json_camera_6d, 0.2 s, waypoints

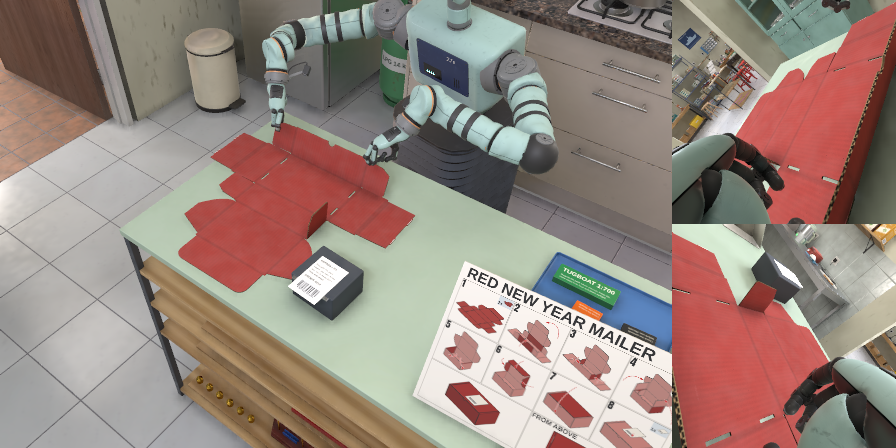R -153 -264 1665, -2 76 65, -9 65 -75, 16, tips 14 19 91, 14 59 91, 6 37 62. L 113 -153 1566, -9 72 69, 90 -24 37, 16, tips 14 -19 91, 14 -60 92, 5 -37 63. Base. Camera 1102, 1 -70 -71
{"right": {"position": [-0.153, -0.264, 1.665], "rotation": [0.996, 0.073, -0.054, -0.089, 0.651, -0.754], "gripper": 0.016, "thumb": [0.014, 0.019, 0.091], "index": [0.014, 0.059, 0.091], "middle": [0.006, 0.037, 0.062]}, "left": {"position": [0.113, -0.153, 1.566], "rotation": [-0.432, -0.647, 0.628, 0.898, -0.241, 0.369], "gripper": 0.016, "thumb": [0.014, -0.019, 0.091], "index": [0.014, -0.060, 0.092], "middle": [0.005, -0.037, 0.063]}, "base": [0.000, 0.000, 0.000]}

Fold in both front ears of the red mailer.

{"right": {"position": [-0.145, -0.287, 1.694], "rotation": [0.989, 0.112, -0.100, -0.149, 0.646, -0.748], "gripper": 0.017, "thumb": [0.014, 0.019, 0.090], "index": [0.014, 0.060, 0.091], "middle": [0.005, 0.036, 0.063]}, "left": {"position": [0.118, -0.156, 1.568], "rotation": [-0.436, -0.644, 0.629, 0.897, -0.251, 0.364], "gripper": 0.016, "thumb": [0.014, -0.018, 0.090], "index": [0.014, -0.060, 0.091], "middle": [0.005, -0.037, 0.062]}, "base": [0.000, 0.000, 0.000]}
